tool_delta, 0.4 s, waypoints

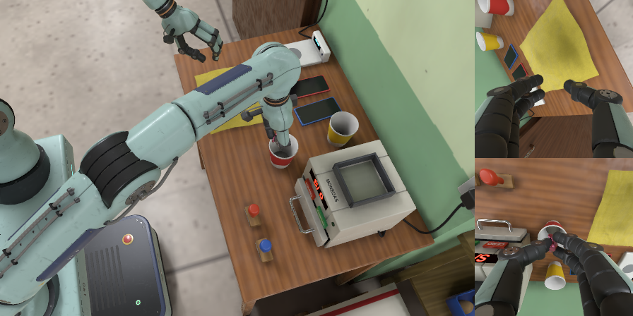R 112 855 506, 12 99 4, -28 0 96, 0, tips 0 -13 177, 15 7 179, -15 8 179. L -85 888 812, 56 82 -13, -80 57 19, 36, tips 0 30 177, 15 -29 178, -15 -29 178. Camera 1878, 1 89 45, 100 -1 0

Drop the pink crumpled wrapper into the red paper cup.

R480499542500498500500t500513495i500488495m500489495 L500500500500500500501t500500500i500500500m500500500
